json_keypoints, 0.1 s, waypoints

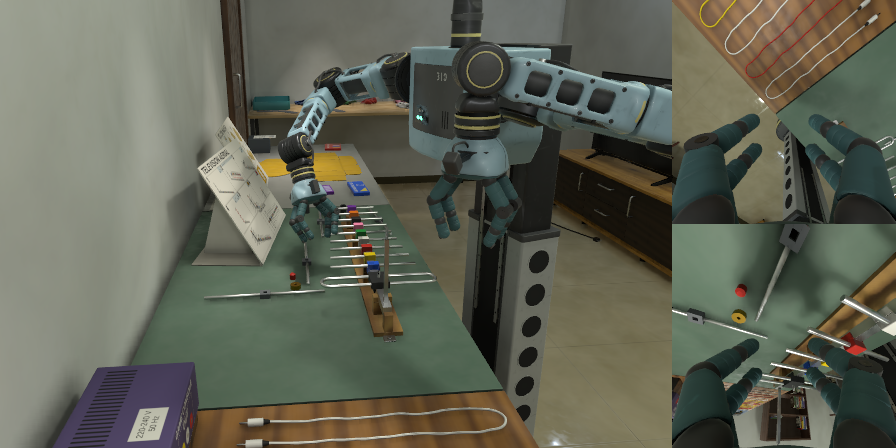R 323 -176 115, -9 48 -87, -98 -20 -1, 50, tips 18 -33 131, 19 33 131, -19 33 131, -19 -33 131. L 294 408 313, -2 1 -100, 56 -83 -1, 50, tips 19 33 131, 19 -33 131, -19 -33 131, -19 33 131. Base. Camera 734 1026 579, -34 -88 -33, -93 36 -1
{"right": {"points": [334.1, -233.5, 220.1, 357.7, -169.2, 115.6, 289.0, -182.9, 115.1], "thumb": [18.4, -33.3, 130.7], "index": [18.6, 33.0, 131.3], "middle": [-18.6, 33.1, 131.1], "ring": [-18.6, -33.1, 131.1]}, "left": {"points": [296.5, 407.7, 433.3, 314.1, 379.4, 312.8, 274.9, 437.3, 313.8], "thumb": [18.6, 33.1, 130.8], "index": [18.6, -32.9, 130.8], "middle": [-18.6, -32.8, 131.1], "ring": [-18.6, 32.8, 130.9]}, "base": [0.0, 0.0, 0.000]}

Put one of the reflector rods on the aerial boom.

{"right": {"points": [313.1, -323.7, 167.4, 366.6, -258.2, 75.4, 298.7, -240.4, 75.3], "thumb": [18.4, -33.5, 130.7], "index": [18.6, 32.9, 131.7], "middle": [-18.6, 33.1, 131.3], "ring": [-18.6, -33.1, 131.3]}, "left": {"points": [296.8, 408.0, 432.9, 314.8, 379.7, 312.4, 275.3, 438.3, 313.5], "thumb": [18.6, 33.7, 130.9], "index": [18.6, -33.7, 130.4], "middle": [-18.6, -32.4, 130.9], "ring": [-18.6, 32.4, 131.0]}, "base": [0.0, -0.1, 0.000]}
